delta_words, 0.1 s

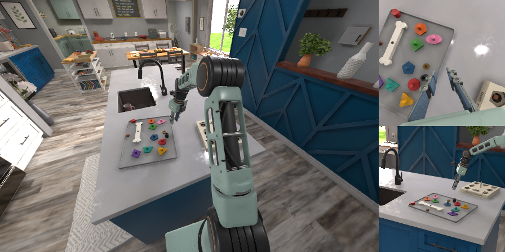R -101 524 671, -24 95 21, 66 -1 75, 31. Base. Head -16 41. Camera 629, 0 65 76, 100 0 0

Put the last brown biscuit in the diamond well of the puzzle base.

R left 53 down 1 near 9 tipaway 1 ccw 6 tipleft 1
